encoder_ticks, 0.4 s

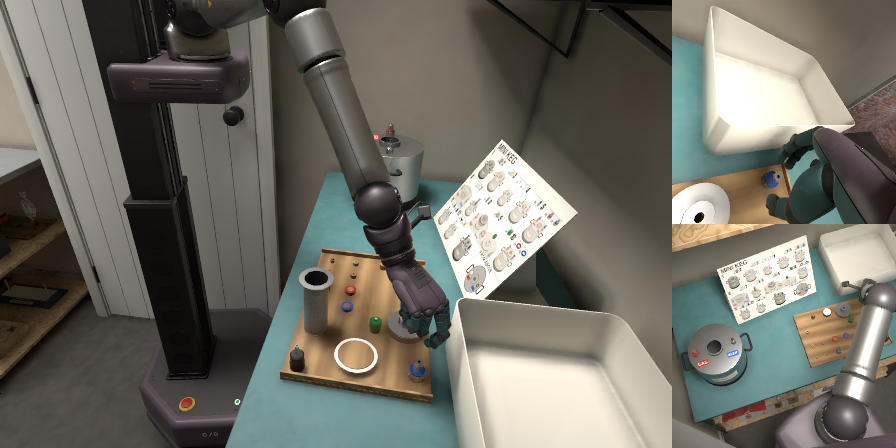R joints 52 85 3 61 -129 4 129, 491 -500 880, 0 1 -100, 60 -80 0, 39, tips 15 20 124, 24 74 125, 7 74 125, -10 40 66, -21 40 59. Torso joints 934. Base. Camera 285 -992 1394, 9 85 -51, 100 -8 4
2635,3018,2081,2738,582,2098,3516,39,15,20,124,24,74,125,7,74,125,-10,40,66,-21,40,59,934,0,0,2048

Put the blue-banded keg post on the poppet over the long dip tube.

2572,3103,1919,2610,707,2015,3573,39,15,20,124,24,74,125,7,74,125,-10,40,66,-21,40,59,934,0,0,2048
